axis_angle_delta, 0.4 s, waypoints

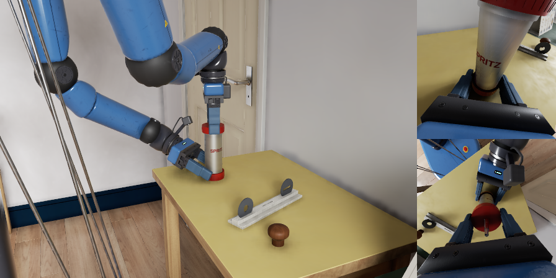R 457 111 149, 0 0 -100, 44 90 0, 60. L 453 115 20, 53 -73 -42, -81 -59 0, 59. Camera -35 -749 421, 46 84 -30, 87 -49 -2

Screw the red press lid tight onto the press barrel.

right position: 0.0 0.0 0.0; rotation: 0.00 0.00 -1.00 14.5; gripper: 5.3
left position: 0.0 0.0 0.0; rotation: -0.12 0.55 0.83 0.1; gripper: 4.3
